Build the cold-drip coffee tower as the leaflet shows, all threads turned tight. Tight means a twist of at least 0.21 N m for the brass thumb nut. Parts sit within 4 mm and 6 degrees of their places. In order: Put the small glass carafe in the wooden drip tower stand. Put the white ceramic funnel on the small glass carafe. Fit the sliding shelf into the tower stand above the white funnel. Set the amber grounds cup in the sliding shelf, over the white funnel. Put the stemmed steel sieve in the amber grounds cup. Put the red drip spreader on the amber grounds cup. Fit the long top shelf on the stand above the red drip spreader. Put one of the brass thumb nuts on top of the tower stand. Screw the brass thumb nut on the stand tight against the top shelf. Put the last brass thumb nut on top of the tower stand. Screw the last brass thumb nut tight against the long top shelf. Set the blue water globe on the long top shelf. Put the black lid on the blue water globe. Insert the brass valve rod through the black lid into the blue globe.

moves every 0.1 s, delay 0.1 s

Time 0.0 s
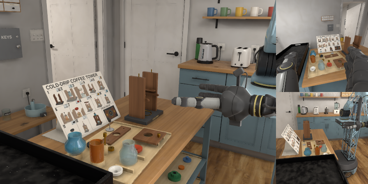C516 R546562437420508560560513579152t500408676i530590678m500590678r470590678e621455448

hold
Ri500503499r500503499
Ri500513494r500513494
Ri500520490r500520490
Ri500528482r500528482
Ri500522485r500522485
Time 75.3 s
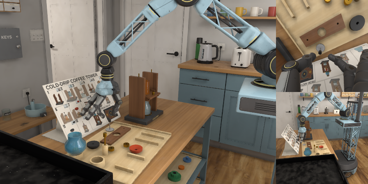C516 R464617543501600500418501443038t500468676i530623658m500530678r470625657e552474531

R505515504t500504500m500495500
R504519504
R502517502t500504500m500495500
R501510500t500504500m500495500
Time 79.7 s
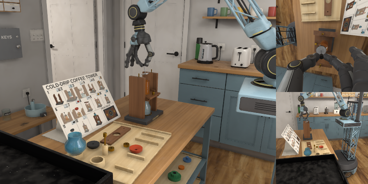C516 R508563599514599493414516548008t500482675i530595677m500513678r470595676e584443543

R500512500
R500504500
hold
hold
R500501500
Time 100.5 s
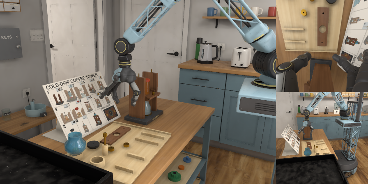C516 R484604547501600500410501544069t500453676i530625657m500545678r470625657e565458521

R484539471500499501500
R484537472
R486533475
R489526481
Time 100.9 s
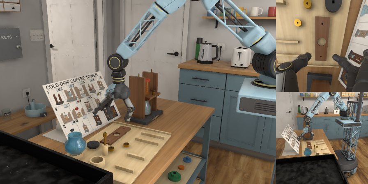C516 R477621535501600501410501543069t500453676i530625657m500545678r470625657e556469515

R493518487e491514491
R497509493
hold
hold
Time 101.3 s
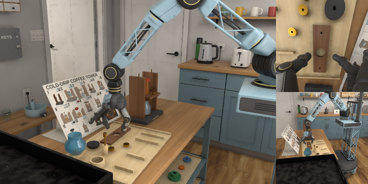C516 R474629528501600501410500543069t500453676i530625657m500545678r470625657e551476511

R500499501500499500500
hold
R500500500
R501502500
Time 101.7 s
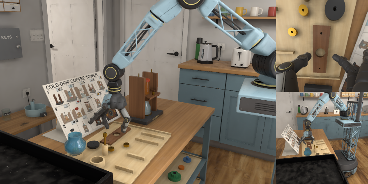C516 R474629529501600501409500542069t500453676i530625657m500545678r470625657e551476511

R502504500
R502506500
R502506500
R502505499
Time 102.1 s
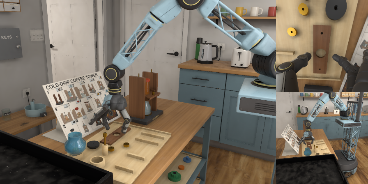C516 R474631528501600501409500542069t500453676i530625657m500545678r470625657e551477511

R502505499
R502505500
R501506500
R501505500
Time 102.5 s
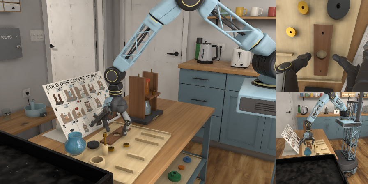C516 R475633528501600501409500542069t500453676i530625657m500545678r470625657e550478511

R500505500
R500505501
R500506501
R500506500
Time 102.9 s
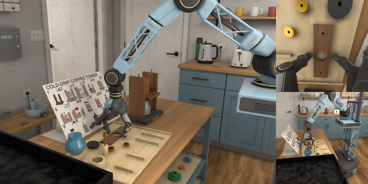C516 R475635528501600501409500542069t500453676i530625657m500545678r470625657e549479511

R501499500
hold
hold
hold
